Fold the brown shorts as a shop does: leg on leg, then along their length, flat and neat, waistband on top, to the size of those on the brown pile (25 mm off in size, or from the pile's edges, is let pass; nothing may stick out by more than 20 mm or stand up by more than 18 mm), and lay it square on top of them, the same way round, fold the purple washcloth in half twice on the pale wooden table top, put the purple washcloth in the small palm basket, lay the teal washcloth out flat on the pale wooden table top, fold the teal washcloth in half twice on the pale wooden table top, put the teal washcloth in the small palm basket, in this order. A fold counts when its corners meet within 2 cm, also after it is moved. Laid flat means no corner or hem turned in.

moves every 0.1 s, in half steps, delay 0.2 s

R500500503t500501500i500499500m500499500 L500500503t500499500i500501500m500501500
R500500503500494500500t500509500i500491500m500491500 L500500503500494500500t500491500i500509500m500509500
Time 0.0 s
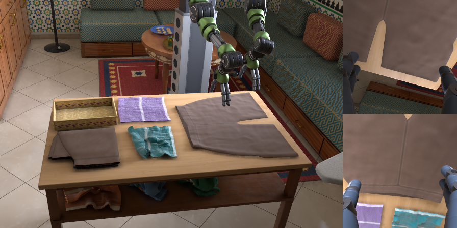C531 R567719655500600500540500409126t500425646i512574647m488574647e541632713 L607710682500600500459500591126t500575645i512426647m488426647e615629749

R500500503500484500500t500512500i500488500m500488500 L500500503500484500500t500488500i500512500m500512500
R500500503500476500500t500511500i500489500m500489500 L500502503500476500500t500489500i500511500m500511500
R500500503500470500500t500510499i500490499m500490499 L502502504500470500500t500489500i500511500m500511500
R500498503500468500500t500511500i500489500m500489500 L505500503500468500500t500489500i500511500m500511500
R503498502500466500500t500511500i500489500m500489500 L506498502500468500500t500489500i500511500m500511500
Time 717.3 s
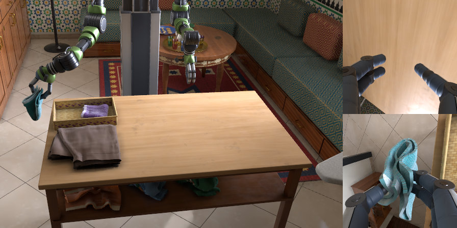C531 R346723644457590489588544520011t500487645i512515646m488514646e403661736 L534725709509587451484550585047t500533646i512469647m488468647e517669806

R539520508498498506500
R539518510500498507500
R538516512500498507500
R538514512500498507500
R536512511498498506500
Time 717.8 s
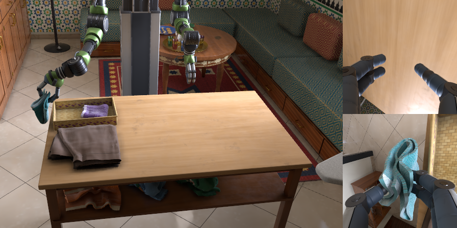C531 R354727645453588489585548522011t500487645i512515646m488514646e406662737 L534725709509587451484550585047t500533646i512469647m488468647e517669806

R535512512498498506500
R534514514500498507500
R531512515500498507500
R531512512500498507500
R528510512500498507500
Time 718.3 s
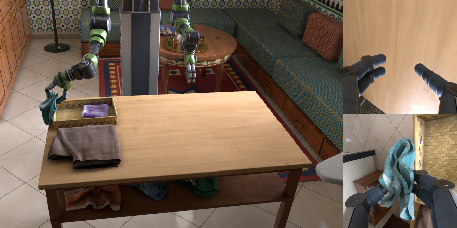C531 R362730648448585487582553523011t500487645i512515646m488514646e409663739 L534725709509587451484550585047t500533646i512469647m488468647e517669806

R528512512500498507500
R525512513500498507500
R525510513500498507500
R524510512500498507500
R520508509501498506500
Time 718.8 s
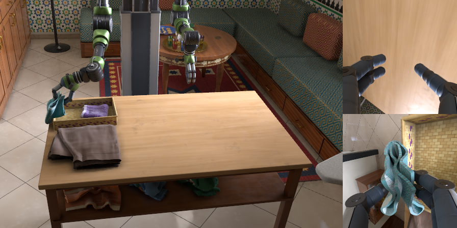C531 R368732650444582486579557524011t500487645i512515646m488514646e411664741 L534725709509587451484550585047t500533646i512469647m488468647e517669806

R513506506
hold
hold
hold
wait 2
R500502503499500502500
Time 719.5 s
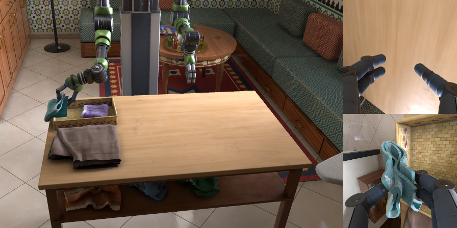C531 R372733651442580486576560525011t500487644i512515646m488514646e413664742 L534725709509587451484550585047t500533646i512469647m488468647e517669806

hold
hold
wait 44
R504504505500498500500
R507506507499496502500
R511506512498496503500
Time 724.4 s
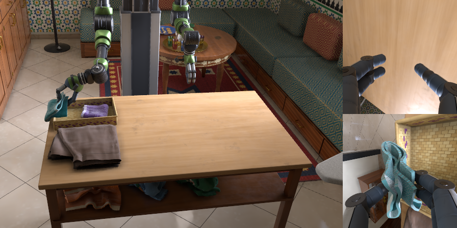C531 R372733652441580486576560525011t500487644i512515646m488514646e413664742 L534725709509587451484550585047t500533646i512469647m488468647e517669806

R512506514498496503500
R512508514498496503500
R514510515498494503500
R514512515
R516512516499494502500
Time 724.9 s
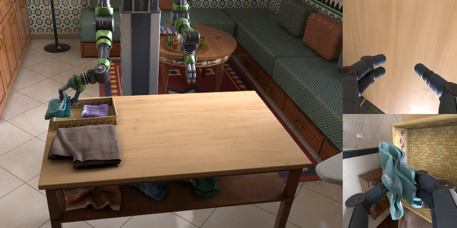C531 R374735654440578483574562526011t500487644i512515646m488514646e413665745 L534725709509587451484550585047t500533646i512469647m488468647e517669806

R516512516496496502500
R516512519496496502500
R517512517498496503500
R517514517498494503500
R518516515
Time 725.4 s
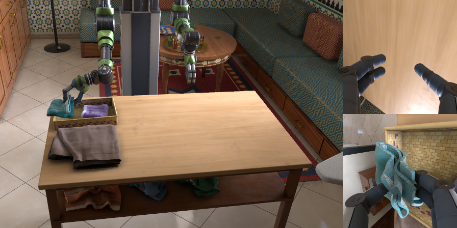C531 R378737657439577479571564528011t500487645i512515646m488514646e414666749 L534725709509587451484550585047t500533646i512469647m488468647e517669806

R518516515499494502500
R520514514498494503500
R520514514
R520512514498496503500
R519512511496496502500
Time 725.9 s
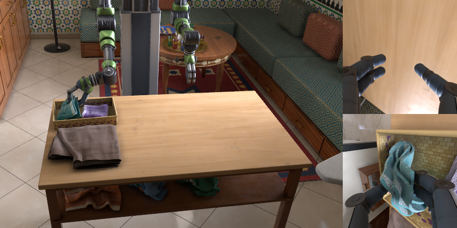C531 R382740660438575475569566530011t500487645i512515646m488514646e415667752 L534725709509587451484550585047t500533646i512469647m488468647e517669806

R519512511496494502500
R519510508
R519510508499496502500
R517508507499496502500
R515508506498494503500
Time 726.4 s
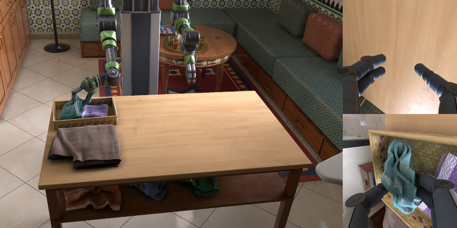C531 R386742662438573472567568531011t500487645i512515646m488514646e415667754 L534725709509587451484550585047t500533646i512469647m488468647e517669806

R514506505
R509504504499496502500
hold
hold
R500502500
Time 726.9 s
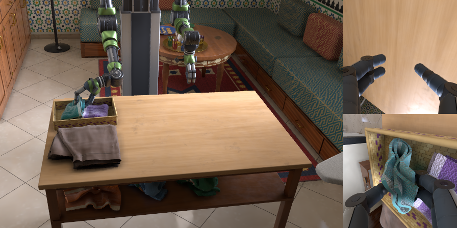C531 R389743663438572469564570532011t500487645i512515646m488514646e416667755 L534725709509587451484550585047t500533646i512469647m488468647e517669806

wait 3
R497504500
R496506499
R493508500
R491510499
R491508499
R494508498
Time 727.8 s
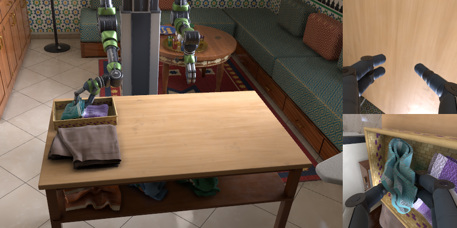C531 R389744663438572469564569532011t500487645i512515646m488514646e416667754 L534725709509587451484550585047t500533646i512469647m488468647e517669806

hold
hold
hold
R497500500
R496498499t500496500i500504500m500504500
R494498498t500485501i500513501m500514501
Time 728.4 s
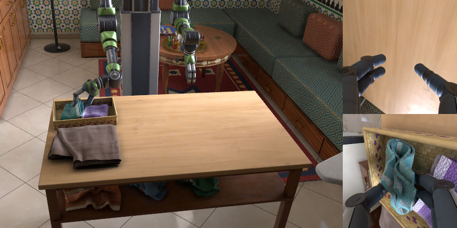C531 R387745663438572469564569532011t500487645i512515646m488514646e416667753 L534725709509587451484550585047t500533646i512469647m488468647e517669806

R494496498t500478501i500519501m500520501
R496496499t500481500i500517500m500518500
R496496499t500488500m500511500
R500498500t500495500
R504496501i500502500
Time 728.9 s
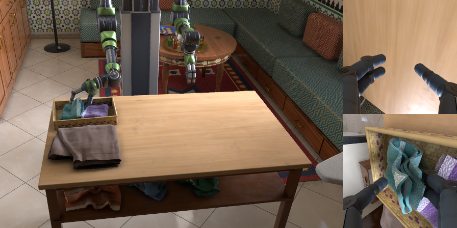C531 R386744662438572469564569532046t500468646i512530647m488531647e416667754 L534725709509587451484550585047t500533646i512469647m488468647e517669806

R508496503
R509496504
R511496505
R514496505
R515496506
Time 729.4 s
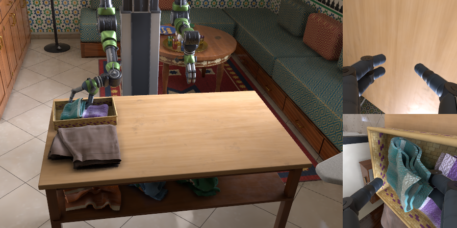C531 R387743662438572469564569532055t500463646i512535647m488535647e416667755 L534725709509587451484550585047t500533646i512469647m488468647e517669806

R517496507
R519498508
R521500508
R523500509
R522500511
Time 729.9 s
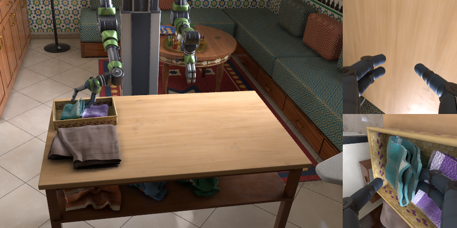C531 R390741664438572469564569532055t500463646i512535647m488535647e416668756 L534725709509587451484550585047t500533646i512469647m488468647e517669806

R522500511
R522500511
R521500508
R521500508
R519500508
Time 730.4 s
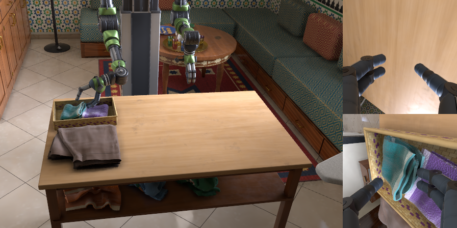C531 R395741665438572469564570532055t500463646i512535647m488535647e417668757 L534725709509587451484550585047t500533646i512469647m488468647e517669806

R517500507
R515500506
R513500506
hold
hold
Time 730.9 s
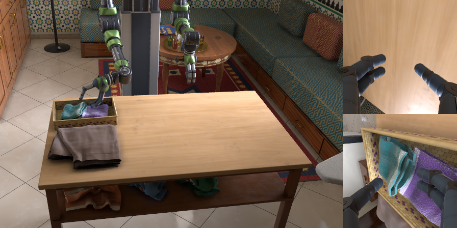C531 R400740667438572469564570532055t500463646i512535647m488535647e418668757 L534725709509587451484550585047t500533646i512469647m488468647e517669806

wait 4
R500502500
hold
hold
R499498502500502497500
R497492500499504494500
R497488500501506491500
R496484499502508490500
